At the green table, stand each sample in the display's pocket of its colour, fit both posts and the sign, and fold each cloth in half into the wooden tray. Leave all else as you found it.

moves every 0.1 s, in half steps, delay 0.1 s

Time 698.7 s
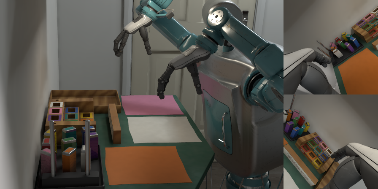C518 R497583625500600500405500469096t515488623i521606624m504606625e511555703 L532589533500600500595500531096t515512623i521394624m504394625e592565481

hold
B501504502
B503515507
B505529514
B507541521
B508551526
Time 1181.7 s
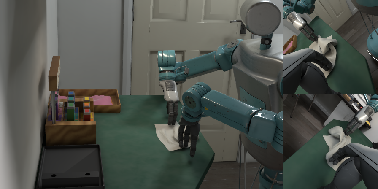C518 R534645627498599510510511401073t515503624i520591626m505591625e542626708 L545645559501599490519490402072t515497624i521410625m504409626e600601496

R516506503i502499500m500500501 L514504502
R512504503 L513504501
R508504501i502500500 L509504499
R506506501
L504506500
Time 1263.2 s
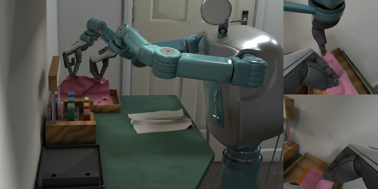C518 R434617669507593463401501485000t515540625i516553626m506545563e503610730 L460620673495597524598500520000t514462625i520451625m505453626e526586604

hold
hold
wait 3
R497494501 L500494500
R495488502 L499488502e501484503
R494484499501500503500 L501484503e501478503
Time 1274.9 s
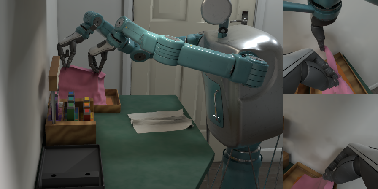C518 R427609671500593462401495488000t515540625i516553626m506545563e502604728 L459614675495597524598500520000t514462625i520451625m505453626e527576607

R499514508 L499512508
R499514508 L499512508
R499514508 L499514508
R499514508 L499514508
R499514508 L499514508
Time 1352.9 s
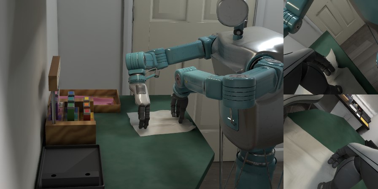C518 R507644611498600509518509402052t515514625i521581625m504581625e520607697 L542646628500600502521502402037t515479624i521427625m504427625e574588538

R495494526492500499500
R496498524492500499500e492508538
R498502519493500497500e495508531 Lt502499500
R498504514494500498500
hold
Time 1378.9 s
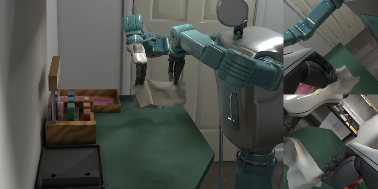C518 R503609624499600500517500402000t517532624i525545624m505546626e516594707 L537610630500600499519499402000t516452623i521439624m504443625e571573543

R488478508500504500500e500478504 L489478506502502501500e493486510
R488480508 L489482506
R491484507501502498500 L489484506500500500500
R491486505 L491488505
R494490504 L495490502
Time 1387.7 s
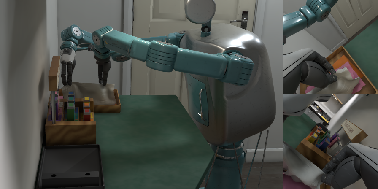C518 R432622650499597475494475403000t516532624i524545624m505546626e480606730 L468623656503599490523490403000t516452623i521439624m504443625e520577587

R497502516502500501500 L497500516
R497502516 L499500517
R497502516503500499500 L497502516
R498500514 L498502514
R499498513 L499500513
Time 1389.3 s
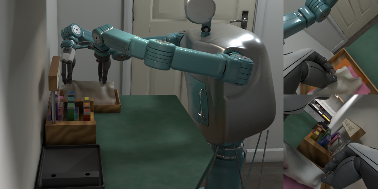C518 R431622655499597478494478403000t516532624i524545624m505546626e481605733 L468622660502599489521489403000t516452623i521439624m504443625e519576591

R509498480498494499500 L507494473500510500500
R509498480498494499500 L510494472500510500500
R511498481497494501500 L509496473500510500500
R510498482497494501500 L508498475500510500500
R507500488498494499500 L507500479500508500500e506498485
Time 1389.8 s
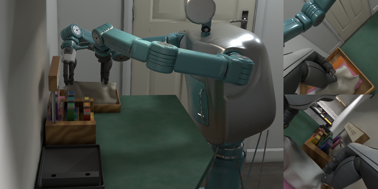C518 R434621650500597476499476403000t516532624i524545624m505546626e480605729 L470620653500599489512489401000t516452623i521439624m504443625e521577586

R508502491498494499500 L506502481500508500500e506496487
R508502491497494501500 L507504483500508500500
R506504492498494499500 L507506483499508497500
R505502493 L506504487
R503502497500498500500 L503506493500504500500
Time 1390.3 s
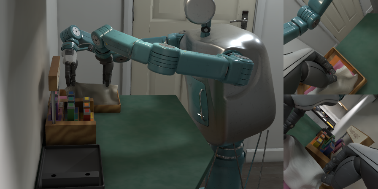C518 R436622647502597475504475403000t516532624i524545624m505546626e480606727 L472621648500599489505489401000t516452623i521439624m504443625e522578582

L502508496
R500504500 L500510500
L500512500
R500504500 L499514502
L500514500
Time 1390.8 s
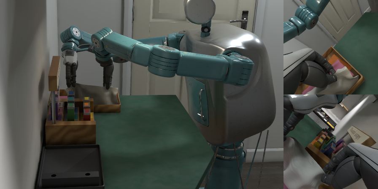C518 R436623647501597475505475403000t516532624i524545624m505546626e480606727 L472624647500599489504489401000t516452623i521439624m504443625e522579581

R500504500 L501514503
L501512503
R499504502 L498510504
R498504504 L497510507
R498502506 L497508507
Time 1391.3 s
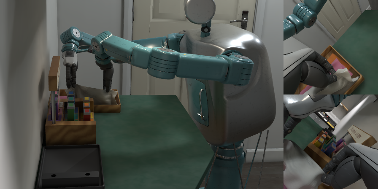C518 R436624647501597475505475403000t516532624i524545624m505546626e480607727 L472627648500599489504489401000t516452623i521439624m504443625e522581581

R498500504 L498504506
hold
L500500500
hold
hold
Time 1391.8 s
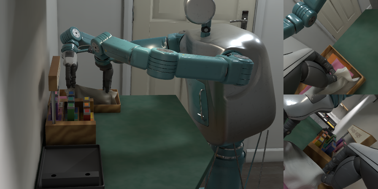C518 R436624648501597475505475403000t516532624i524545624m505546626e481607728 L471628649500599489504489401000t516452623i521439624m504443625e521582582

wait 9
R500498496 L500498500
R501494494 L501496498
R501490492497500501500 L500494496
R502490490 L501494494
R502488486496500498500 L501492492
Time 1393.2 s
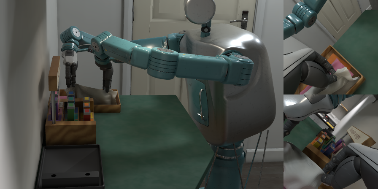C518 R436622646501596474505474404000t516532624i524545624m505546626e480606727 L471627648500599489504489401000t516452623i521439624m504443625e521581582

R501486483494500499500 L500492489
R501486483494500499500 L499494491
R502490486496500500500 L499494491
R501490487496500500500 L499494491
R501492487496500500500 L499496491
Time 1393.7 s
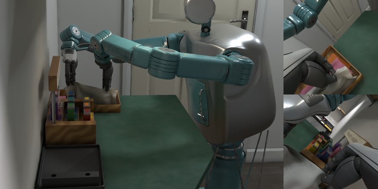C518 R436619642501595470505470405000t516532624i524545624m505546626e480606724 L471625646500599489504489401000t516452623i521439624m504443625e522581581

R501492487496500500500 L499496493
R502494486496500500500 L499496493
R501494487
R500496489498500499500 L500498496
R501496492 L500500496
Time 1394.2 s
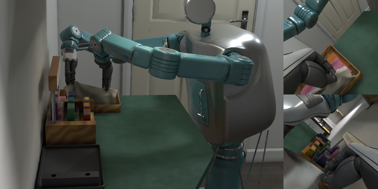C518 R437617639501594466505466406000t516532624i524545624m505546626e480605722 L471624644500599489504489401000t516452623i521439624m504443625e523580580

R501496494
hold
R501500498 L500500500
hold
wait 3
R499498506 L500498504
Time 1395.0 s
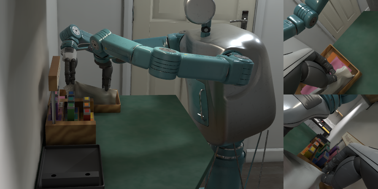C518 R437617637502594466505466406000t516532624i524545624m505546626e480605721 L471624644500599489504489401000t516452623i521439624m504443625e523581579

R498498510 L499498508
R496498514 L497498512
R497498518503500499500e499492513 L496498514500498500500
R495498522e499490517 L497498518
R494498524504502502500 L497498523500498500500
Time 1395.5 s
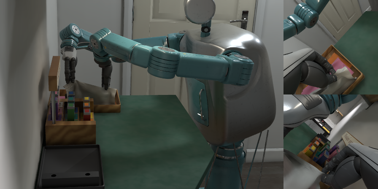C518 R436616641502594467505467406000t516532624i524545624m505546626e480604723 L471624646500599489505489401000t516452623i521439624m504443625e522580581

R492500523504502500500 L495500522
R492500523504502500500 L493498521500498500500
R496498520 L496500520e495492517
R496500520504502500500 L496500520
R494502519 L496502520
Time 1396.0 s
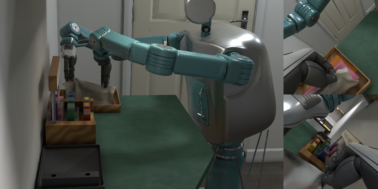C518 R435616647501595470504470405000t516532624i524545624m505546626e480603727 L469623652500599489506489401000t516452623i521439624m504443625e520579586

R494504519504502500500 L497502518500498500500
R494504519 L497504518
R496502520504500502500 L494504519
R496504520504500500500 L494504519500498500500
R494504519504502500500 L497504518
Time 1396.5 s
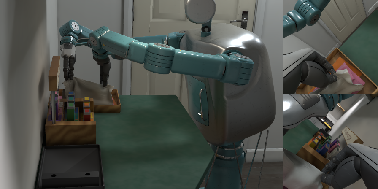C518 R433617652500596473503473404000t516532624i524545624m505546626e480603730 L468624657501599489507489401000t516452623i521439624m504443625e519579590

R495504517 L497504518
R495504517504502500500 L497506518500498500500
R494506519504502500500 L496508520
R494506519504502500500 L495508517
R495506517 L495508517500498500500
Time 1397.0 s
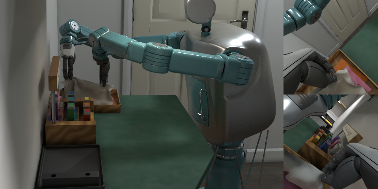C518 R432618657500597477501477403000t516532624i524545624m505546626e480603732 L467626662501599489508489401000t516452623i521439624m504443625e517580595

R496506515 L496506515
R496506514502500501500 L497506512
R495504511 L497504512
R497502507
L499502502
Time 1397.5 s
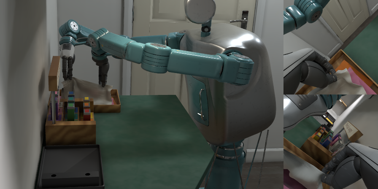C518 R430620661500598478501478402000t516532624i524545624m505546626e480603734 L466627666501599489509489401000t516452623i521439624m504443625e516581598

hold
L500500500
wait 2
R499502502 L500502504
R499506506 L499504508
R497510512498502499500 L500506511
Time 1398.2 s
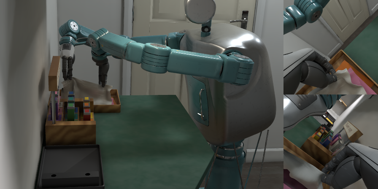C518 R430620662500598478501478402000t516532624i524545624m505546626e480603734 L466628667501599489509489401000t516452623i521439624m504443625e516581599

R496510514 L499508513499498502500
R496512514497502501500 L498508514497498501500
R497514512497502501500 L497508512497498501500
R498516510498502499500 L498508510498498499500e499494513
R499514506498502499500 L499510508498498499500
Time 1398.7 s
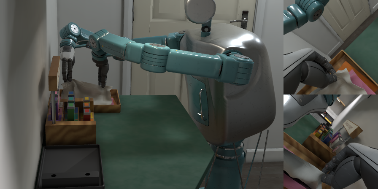C518 R429623665499597476499476403000t516532624i524545624m505546626e481606738 L465630670501599488511488401000t516452623i521439624m504443625e516582602

R499514506496502500500 L499508506496498500500
R498514506496502500500 L500508504496498500500
R498516504 L501508503
R499516502498502499500 L499508502498498499500
R499514502496502500500 L499508502496498498500
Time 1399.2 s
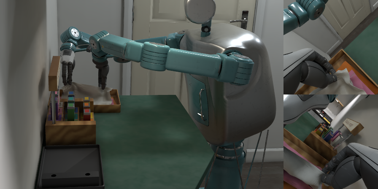C518 R429627666499596474497474404000t516532624i524545624m505546626e482609740 L465632671501599485512485402000t516452623i521439624m504443625e515581604

R500512500496502500500 L500508500496498500500
R501512498496502500500 L501508498496498500500
R501510498 L499506497
R501510498497502501500 L501504498498498499500e498512499
R499510497 L501506498498498499500e498514499
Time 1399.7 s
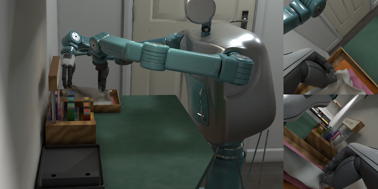C518 R429630666498596470496470405000t516532624i524545624m505546626e483613741 L465634671502598482514482403000t516452623i521439624m504443625e515582606

R500508496498500499500 L500506496e499510497
R502506496 L500504496
R501504498
hold
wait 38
R499500502502500501500 L500500504
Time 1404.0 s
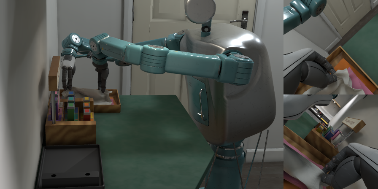C518 R429632665498595469495469405000t516532624i524545624m505546626e484614741 L465635670502598481514481403000t516452623i521439624m504443625e515584605

R499500506504500500500 L499500508
R500502511504500500500 L500502511
R499502513504502500500 L500502511502500501500
R498504514507502499500 L501504513504500500500
R497504516507502499500 L501504513506500501500
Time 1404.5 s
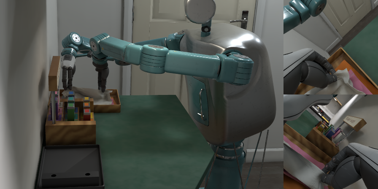C518 R429632667498596473494473404000t516532624i524545624m505546626e484613742 L465635672502598482514482403000t516452623i521439624m504443625e515584607

R498504514506502501500 L501506513508500501500
R500504515506502501500 L501506513508500501500
R501506513509500499500 L501506513508500501500
R501506513509500499500 L502506512506500501500
R499506513509500499500 L501506509506500501500
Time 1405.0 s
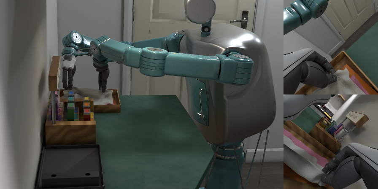C518 R429634672498598480493480402000t516532624i524545624m505546626e484612744 L465636676501599489514489402000t516452623i521439624m504443625e515587606

R499508513507500499500 L501506509506500501500
R500508511507500499500 L501506509506500502500
R500508511507500499500 L499506506506500502500
R499506508506500501500 L499506506506500501500
R498508506506500501500 L500506504506500501500
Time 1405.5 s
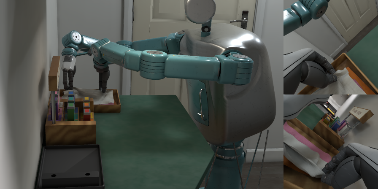C518 R429636675499599486493486401000t516532624i524545624m505546626e484611744 L465638678500600494515494401000t516452623i521439624m504443625e515589605

R498504504
hold
hold
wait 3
R500506500 L501504498502500501500
R501510498503500499500 L499508497
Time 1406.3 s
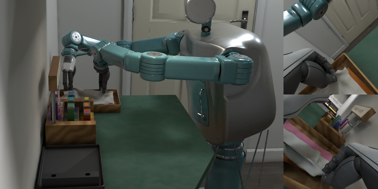C518 R429637676499599488493488401000t516532624i524545624m505546626e484611744 L466639679500600496515496401000t516452623i521439624m504443625e515590604

R500512496504500500500 L500510496504500500500
R500508496506500501500 L502508496506500501500
R500508496506500501500 L502508496
R501506494504500500500 L500506496504500500500
L501504498
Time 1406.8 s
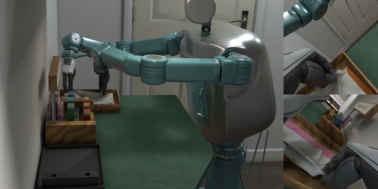C518 R429639675499600492493492401000t516532624i524545624m505546626e483611743 L466641678499600500515500401000t516452623i521438624m504443625e515593602

hold
hold
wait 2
Rt500518495i495493497m500496497 L501500498t501489495i500506498m500506497
R501500498t500509498i497502500m499506499 L502500496t500502499i500501500m500499499
Rt499498500i499517502m499517500 L501500494t499516502i500496501m500492500
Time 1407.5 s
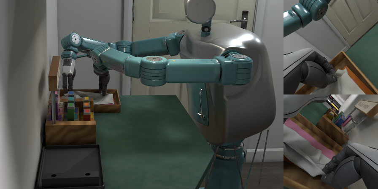C518 R429639674499600493493493400000t516532624i523546624m505547625e483611742 L466641678500600501514501401000t516452623i521438624m504443625e515593601

R502500496t499493500i500520501m499515500 Lt499521502i500494501m500490500
Rt499490501i500519500m500515500 L500498496t499519502m500491501
R500498496t500494501i499510500m500508500 L500498496t500510500m500496500
Ri500503500e497492501 L500496496t500503500
R501498498 L502496496
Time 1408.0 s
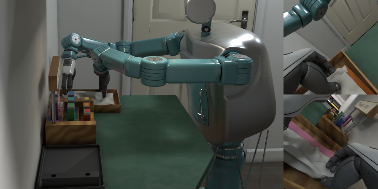C518 R429639674499600493493493400025t515527624i521567625m504566625e483611742 L466641677500600501515501401025t515473624i521433625m504433625e515593600

R501494498 L502492496
R502488496 L501488498
R502484496 L501484498
R501482498 L499482497e501484498
R501478498 L499478497
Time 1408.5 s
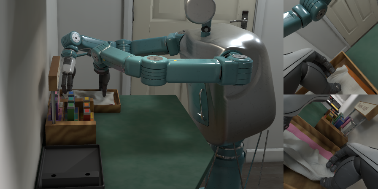C518 R429637673499600493493493400026t515526625i521568625m504568625e483609742 L466638676500600501515501401026t515474624i521433625m504433625e515592599

R503476497 L499474497
R504472495500498500500 L499468497
R502468494498498499500 L500466496497500501500
R502466494498498499500 L499466493
R504466495498498499500 L498464495498500499500
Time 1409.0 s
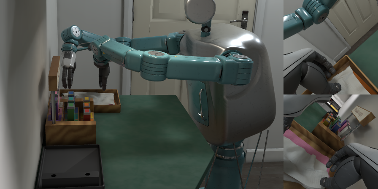C518 R430630672499600493494493400026t515526625i521568625m504568625e482606741 L466631675499600501515501401026t515474624i521433625m504433625e516587599

R505464493497498501500 L497462492496500498500
R508464492497498501500 L498460490494500499500
R508466492497496501500 L500464489
R506472492 L500470489496500498500
R502482494 L499482491e504480502
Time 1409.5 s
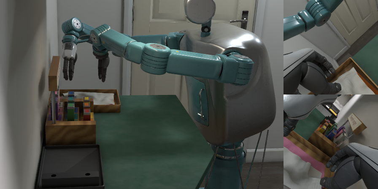C518 R431621670499600490496490401026t515526625i521568625m504568625e481602739 L465621673499600497515497401026t515474624i521433625m504433625e516582600

R502490496 L499492497e501486503
L498496499
hold
hold
hold
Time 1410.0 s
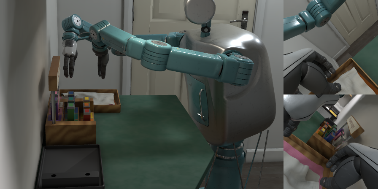C518 R432618669499600490497490401026t515526625i521568625m504568625e480601738 L465618671500600496515496401026t515474624i521433625m504433625e516579600

R497504497498500499500t500497500i500503500m500503500 L503502499t500505500i500495500m500495500
R498508490 L504506500502500501500t500511500i500489500m500489500
R499512482498502499500 L509510499506500502500t500516500i500484500m500484500
R499516478497504501500 L512512498508500501500t500514500i500487500m500487500
R498520473496504500500 L514516497510498502500
R498524469496504500500 L515520500511498500500
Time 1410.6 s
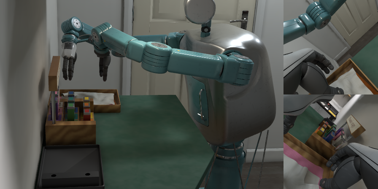C518 R431620666499599488495488401032t515524625i521570625m504570625e480602737 L467620671499600500515500401055t515488625i521418625m504418625e517581596

R497526466496504500500 L518522499513500501500
R497528466495504502500 L518524499514500502500
R497530471493506501500 L516526498514498502500
R498532475493506501500 L514528497514498502500
R498530480493506501500e504516502 L512528497514500502500
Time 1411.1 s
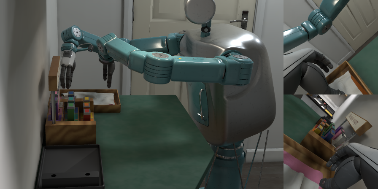C518 R431628657498599484491484402032t515523625i521570625m504570625e481607733 L471626672497599511516511402061t515492625i521415625m504415625e518588587

R498530484493506501500 L511528496514500502500
R499528493494506499500 L508528497514498502500
R499528497494504499500 L505528498514498502500
R499522502495504502500 L502526496514498502500
R500520504496504500500 L502524496512500503500
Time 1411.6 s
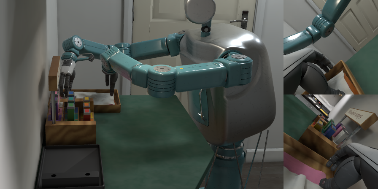C518 R430635654497598478487478403032t515523625i521570625m504570625e482612734 L474633671495597524517525405061t515492625i521415625m504415625e521597580

R500518504496504500500 L501522498510500502500
R500516504 L498518499508500501500
R498510504497502501500 L498512499
R498506504 L499508497502500501500
L498504499502500501500
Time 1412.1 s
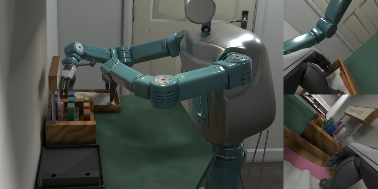C518 R430640655496597475484475405032t515523625i521570625m504570625e484616737 L473638671494594532516533407061t515492625i521415625m504415625e523604578

L500502500
hold
hold
R500504500 L501504498
R500508500 L499508497
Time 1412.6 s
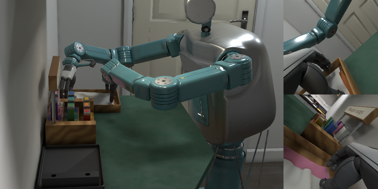C518 R430640655496597475484474405032t515523625i521570625m504570625e484616737 L473639671493594533516534407061t515492625i521415625m504415625e524605578

R500508500 L498508499e501498498
R500506500 L500506500
hold
hold
hold
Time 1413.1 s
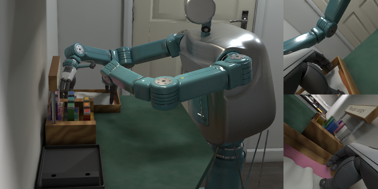C518 R430641655495597475484474405032t515523625i521570625m504570625e484617737 L473641671493594533516534407061t515492625i521415625m504415625e524605577

hold
R500502500
hold
R500504500
L500502500
R500502500
R500502500 L499500502
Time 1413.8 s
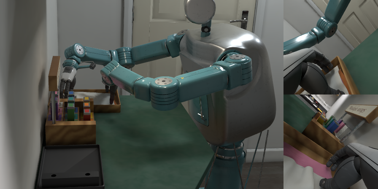C518 R430642655495597475484474405032t515523625i521570625m504570625e484617737 L473641671493594533516534407061t515492625i521415625m504415625e524605577

R498502499 L497500503
R496502498 L494500504
R494502498 L491500505
R493502497 L491500507
R490502498 L488502508
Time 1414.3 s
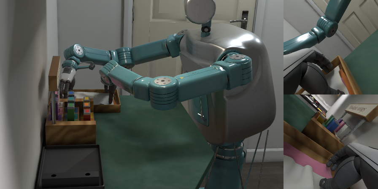C518 R429643655496597475484475405032t515523625i521570625m504570625e484617737 L472641672493594533516534407061t515492625i521415625m504415625e523606579

R488502497 L486500507
R489502495 L486500507
R489502495t499500499 L488500508
R490502498 L488502508
R492502499t499499499 L491502507
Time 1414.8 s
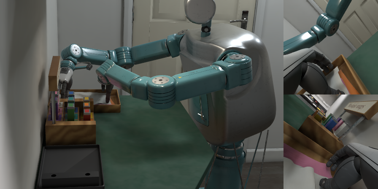C518 R426643654496597475484475405032t516524624i521570625m504570625e483616734 L469641674493594533516534407061t515492625i521415625m504415625e521606582

Rt499499500 L494500504
R498500499
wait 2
R500502500
Rt499499501
R500504500 L501502498
R503504499 L502504494t500501499
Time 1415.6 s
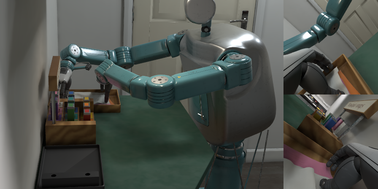C518 R426643653496597475484475405032t515523624i521570625m504570625e483616732 L468641674493594533516534407062t515492625i521415625m504415625e521606584

R505504498 L505502493
R506504496 L506502492
R506504496t501499500 L507502490
R506506496 L507502488t501501500
R508504497t502499500 L507502490
